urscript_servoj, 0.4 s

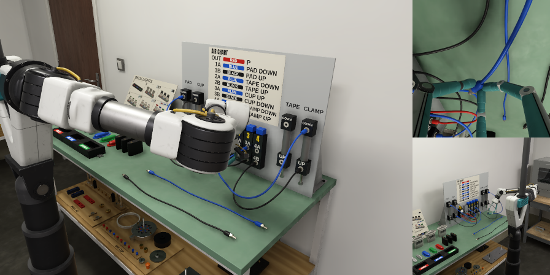R joints 70 73 -82 117 91 -57 -110, 536 -268 117, 20 43 -88, -87 49 4, 8, tips 0 -17 199, 4 5 198, -6 4 198. Torso joints 494. Base. Camera -223 -933 668, 67 63 -38, 69 -72 1
servoj([1.2239, 1.2700, -1.4254, 2.0388, 1.5882, -1.0003, -1.9122])
rq_move(244)
set_thumb([0.000, -0.017, 0.199])
set_index([0.004, 0.005, 0.198])
set_middle([-0.006, 0.004, 0.198])
set_torso([0.494])
set_base([0.000, 0.000, 0.0000])

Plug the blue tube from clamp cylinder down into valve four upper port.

servoj([1.2067, 1.2524, -1.4193, 2.0803, 1.3065, -0.9665, -1.3966])
rq_move(246)
set_thumb([0.000, 0.005, 0.192])
set_index([-0.003, -0.013, 0.191])
set_middle([0.000, -0.012, 0.193])
